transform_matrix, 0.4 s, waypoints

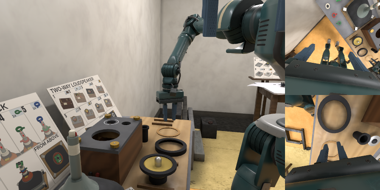R 202 -415 113, 0 1 -100, 99 -14 0, 28. L 401 114 445, 0 0 -100, 0 -100 0, 110. Base. Camera 630 328 417, -36 -90 -23, -93 38 -1
right matrix: 0.137 0.991 -0.001 0.202 0.991 -0.137 0.012 -0.415 0.012 -0.002 -1.000 0.113; gripper: 0.028
left matrix: 1.000 0.002 0.000 0.401 0.002 -1.000 -0.001 0.114 0.000 0.001 -1.000 0.445; gripper: 0.110
base: 0.000 0.000 0.000

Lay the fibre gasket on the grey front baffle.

right matrix: 0.137 0.991 0.003 0.115 0.991 -0.137 0.015 -0.478 0.015 0.001 -1.000 0.052
left matrix: 1.000 0.002 0.001 0.401 0.002 -1.000 0.000 0.114 0.001 0.000 -1.000 0.444
